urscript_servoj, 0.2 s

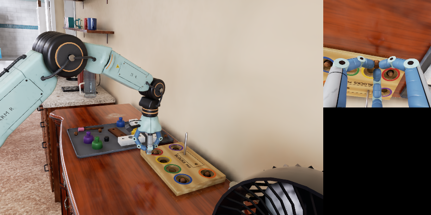R joints -30 37 76 -3 63 -52, 511 293 1034, -1 0 -100, 12 99 0, 12, tips 0 -15 132, 11 7 132, -11 7 132. Torso joints 308. Base. Camera 293 -527 1480, 29 91 -30, 96 -29 6
servoj([-0.5197, 0.6468, 1.3203, -0.0459, 1.1000, -0.9073])
rq_move(234)
set_thumb([0.000, -0.015, 0.132])
set_index([0.011, 0.007, 0.132])
set_middle([-0.011, 0.007, 0.132])
set_torso([0.308])
set_base([0.000, 0.000, 0.0000])

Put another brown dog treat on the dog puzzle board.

servoj([-0.4319, 0.7163, 1.1893, -0.0442, 1.1544, -0.9976])
rq_move(255)
set_thumb([0.000, -0.010, 0.129])
set_index([0.003, 0.002, 0.126])
set_middle([-0.003, 0.002, 0.126])
set_base([0.000, 0.000, -0.0001])
